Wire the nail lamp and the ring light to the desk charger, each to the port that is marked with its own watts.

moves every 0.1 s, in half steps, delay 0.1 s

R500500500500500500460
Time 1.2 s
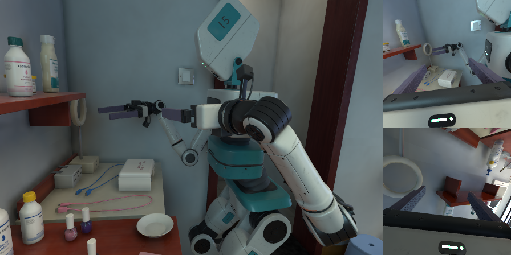C511 R409535481424507435565506424128e502592517 L499518399450507586586497550128e579570359

R509496479512498502460
R524490445533494503460
R533486424547490505500
R535488421555488505500
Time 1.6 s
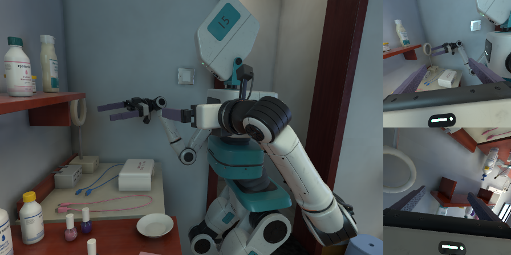C511 R413533471426519435567523430114e496588516 L499518399450507586586497551128e579570359

R534490425559488506460
R534490428559488506460
R534488428556488506460e433420478
R534486428556488506477
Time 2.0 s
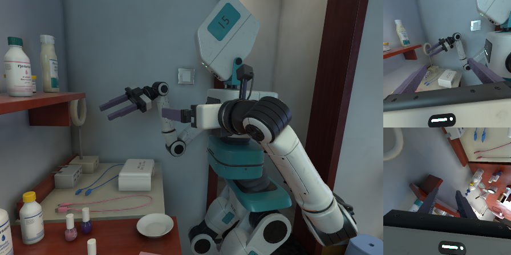C511 R419531457430540441570549449042e485577514 L499518399450507586586497551128e579570359

R531486432550490504500
R527486440539492503500
R518492461523494503500
R508496486
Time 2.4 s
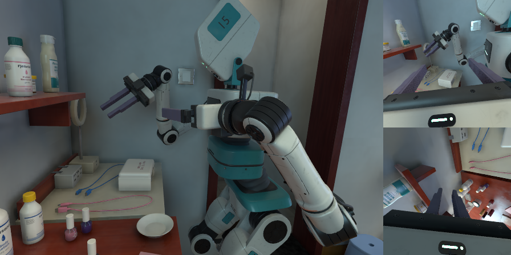C511 R426528443431556454571566474030e475558505 L499518399450507586586497551128e579570358

hold
hold
R500500497500500500500
R498496499 L500496500
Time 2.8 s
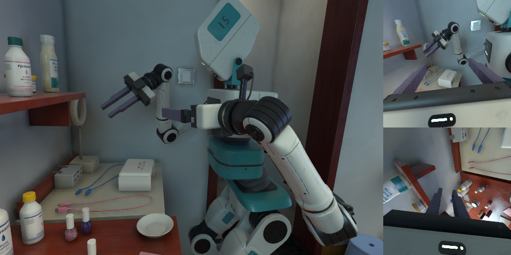C511 R426528442431556454571566475030e475558505 L499518399450507586586497551128e579570358

R500484500e498482503 L500484500e500484500
R502470501e499468504 L500470500e502468501
R502456501e499456502 L500458500e500458500
R500450500e498450496 L500450500e497454495
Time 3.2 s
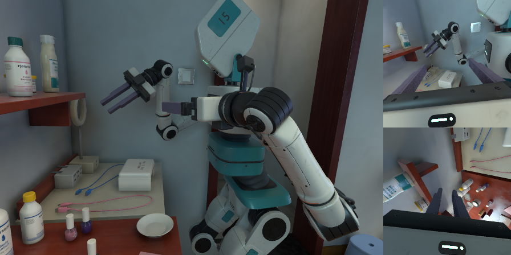C511 R426523442431556454571566475030e474554505 L499513399450507586586497551128e579567358

R498452499e498452496 L500452500e498456496
R500460500e500458500 L500458500e500460500
R500458500e500458500 L500458500e500460500
R500460500e500460500 L500460500e500460500
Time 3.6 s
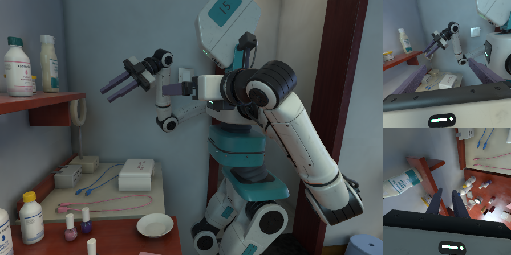C511 R426513442431556454571566475030e474544505 L499503399450507586586497551128e579557358

R500462500e500462500 L500462500e502462501
R500462500e500462500 L500462500e502462501
R500462500e500460500 L500462500e502462501
R500462500e500462500 L500462500e500462503
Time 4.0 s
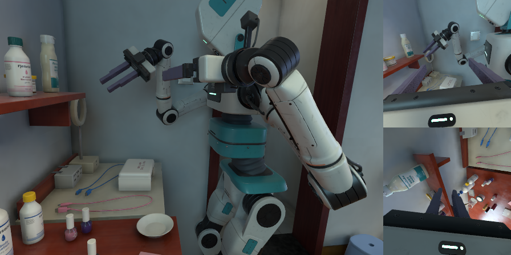C511 R426503442431556454571566475030e474533505 L499493399450507586586497551128e579546358

R500468500e503466502 L500470500e502466507
R500482500e502480504 L500482500e504478508
hold
hold
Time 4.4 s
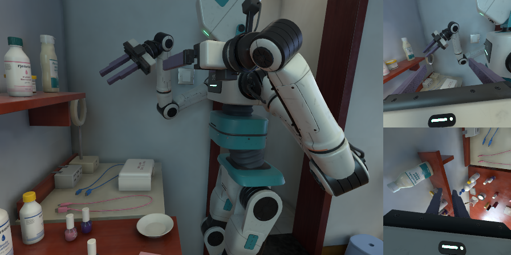C511 R426499442431556454571566475030e474529505 L499489399450507586586497551128e579541359

hold
hold
hold
B497500497
B488500490
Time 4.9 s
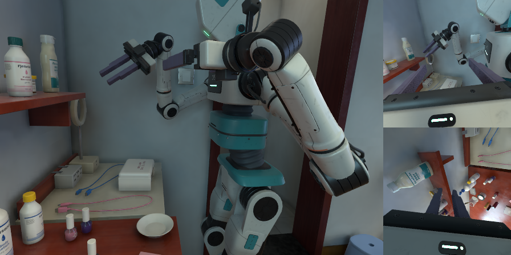C511 R426499442431556454571566475030e475529506 L499489399450507586586497551128e579541359

B475500479
R505496504 L505498504 B462501468
B451502459
B444503453
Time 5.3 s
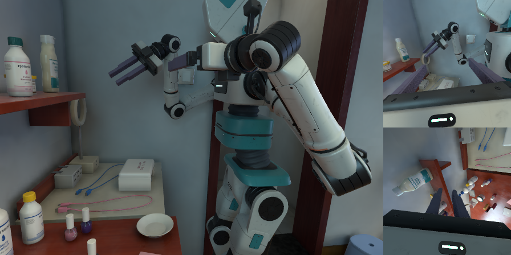C511 R436499454428556459569566470030e492529515 L506489406456507590590497544128e583541359

B439503449
B437503447
L500500500 B439503447
R499500502 B443503451
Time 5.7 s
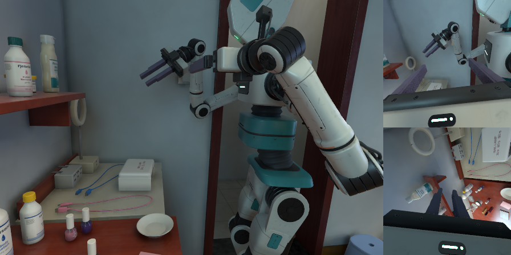C511 R460498476423556471563566459030e526529527 L522489417471507595596497529128e591541359

B450502457
B460501466
R498500499 L498500499 B472501475
R497502498 B484501486
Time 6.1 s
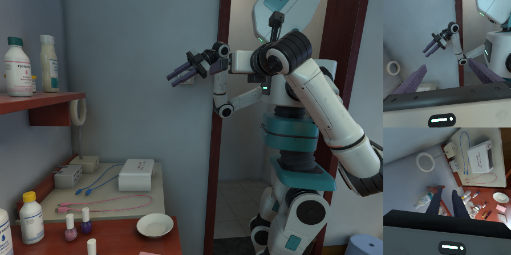C511 R481498491419556481558566452030e550529533 L535489425483507598598497518128e596541358

R495502496 B495500498
B501500510
B502500521
B500500531
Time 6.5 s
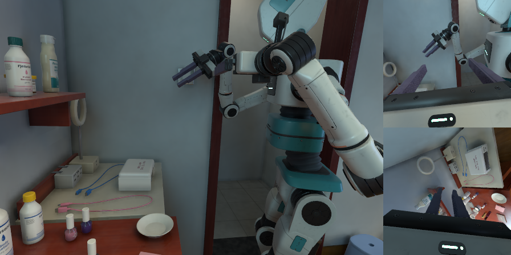C511 R483498490419556481557566452030e550529532 L537489424483507598598497517128e598541358

R502498497 L504500495 B499500542
R502500497 B499500552
R500500497 B499500560
L500500500 B500500566
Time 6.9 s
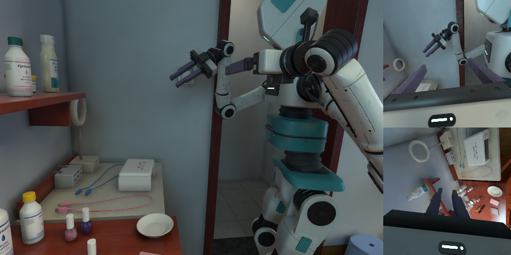C511 R483499470423556470564566461030e542529519 L546489412469507595595497531128e618541356

R501500498500498500500 B500500571
B500500575
R500500500 B500500578
B500500578
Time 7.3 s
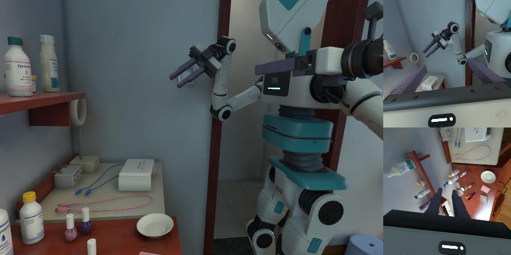C511 R488499439432556453571566476030e535529500 L562489397449507586586497552128e646541358

B500500576
B500500573
B500500569
B500500562
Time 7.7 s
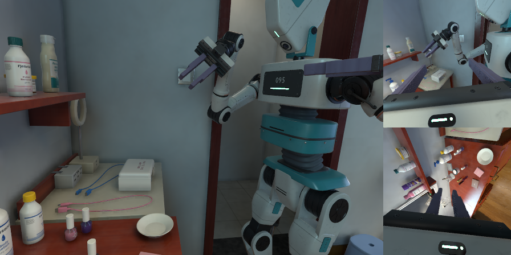C511 R500499410445557439575566493030e532528480 L582489386431507572572497570128e672541367

B500500554
R499500502 B500500546
B500500536
R499500502 B500500525
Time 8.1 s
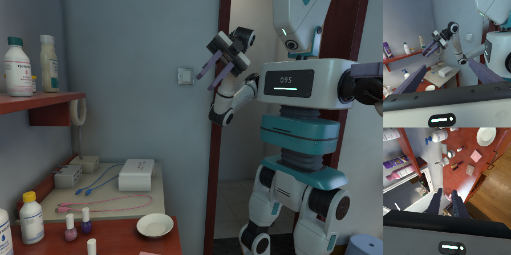C511 R512499392455556431575566505030e533528468 L597489381420507560560497580128e687541375

L497500500 B500500514
R498500503500502500500 B502500502
B511500489
B525499475
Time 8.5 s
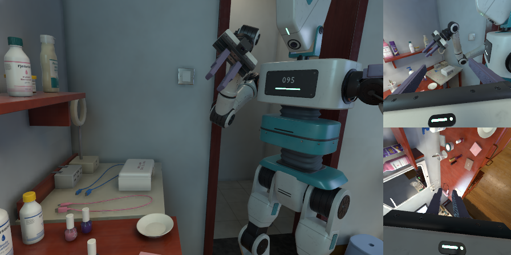C511 R515498389456556430575566507030e531528466 L599489380418507557557497582128e687541375

R494504498 B539498463
L491502498 B550498453
R494502501 L494500501 B557498446
B561497443
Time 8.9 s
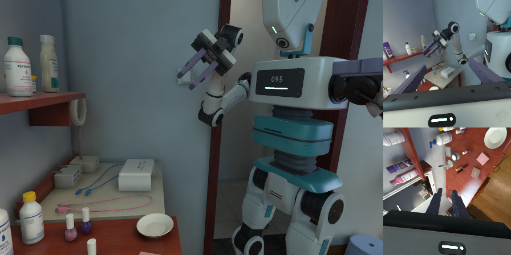C511 R489498393448556436575566497030e513529468 L572489374426507567567497574128e655541357

B561497443
B557497446
B550497452
B540498461
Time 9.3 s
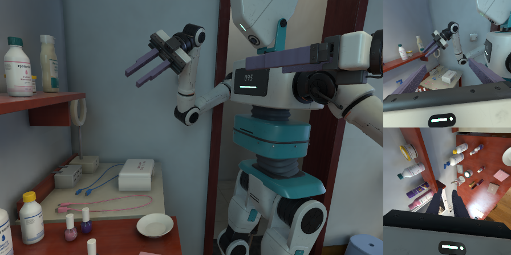C511 R453499404438557445574566485030e491529474 L532489371439507579579497562128e613541340

B527499473
R506498499 B514500486
R507496498
hold
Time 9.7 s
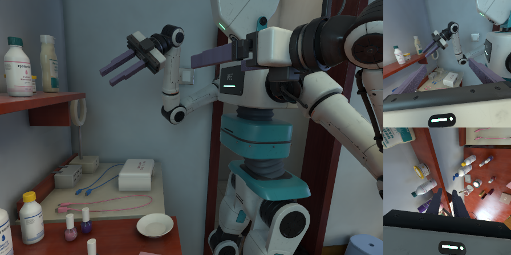C511 R439499410435557450573566480030e484529476 L516489372444507583583497556128e599541337

R503498500500500500500 L503500500
hold
hold
hold
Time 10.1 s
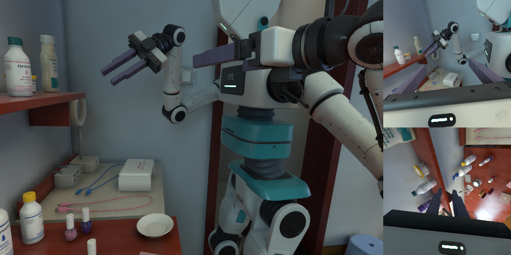C511 R441498410435557450572566480030e485528476 L517489372444507583583497556128e599541337

R499506502502498501493
R484534510512490504500
R468566518522480507500
R460584522530472511500
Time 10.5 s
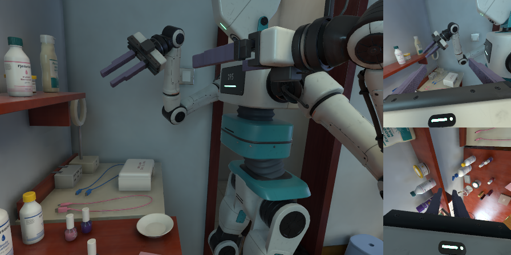C511 R439501411435557450572568485030e484530478 L517489372444507583583497556128e599541337

R457592525534466515500e490536574
R457594525539462515500e489526575
R454594525540460517500e491516569
R456592524542460518500e491508562
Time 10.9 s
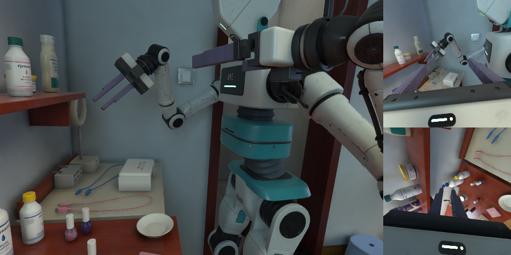C511 R430521416441564451564574520023e482538493 L517489372444507583583497556128e599541337

R457592522545460518500
R458590520545458518500
R458590520545458518500
R460590522545458518500
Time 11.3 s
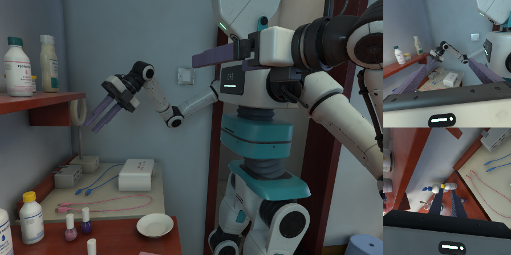C511 R419544422447573457538565565023e480538506 L517489372444507583583497556128e599541337

R460590522545458518500
R458592520545458518500
R458594520545458518500
R460594522542460518500
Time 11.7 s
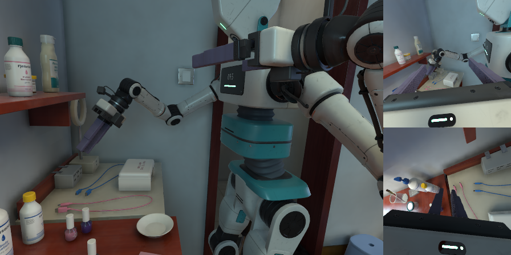C511 R410564426449580467506541591023e479536509 L517489372444507582583497556128e599541337

R461594520539462518500e496494502
R464592517536466516500
R468586515531470512500
R477572510525476510500
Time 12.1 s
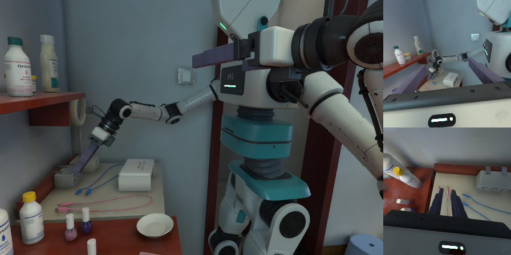C511 R402585431447582477477512596023e479536508 L517489372444507582583497556128e599541337

R485556506517482508500
R495532503509490505500
R499510502
hold
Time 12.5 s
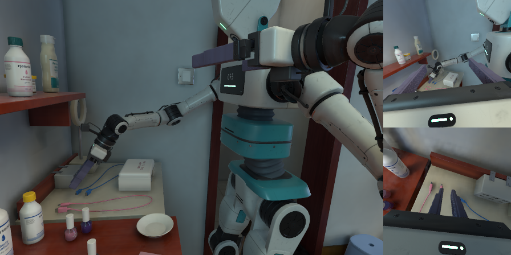C511 R399595432446582480465500594023e479537506 L517489372444507583583497556128e599541337

hold
hold
hold
R501500498
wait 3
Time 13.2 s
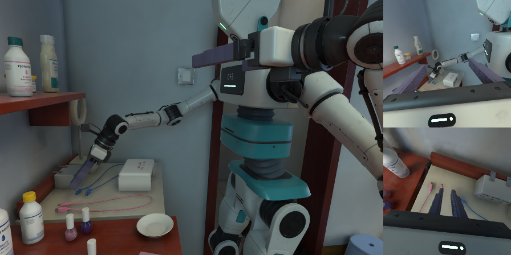C511 R399594432446582480466500594023e479537506 L517489372444507583583497556128e599541337

hold
Re513520490
Re524534483
Re526534480
R500498500e526528477
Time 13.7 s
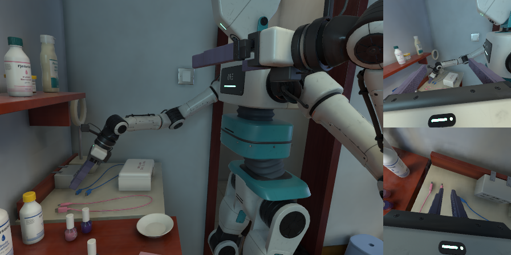C511 R399594432446582480465500594023e483542503 L517489372444507583583497556128e599541337

Re527526476
Re526526474
hold
hold
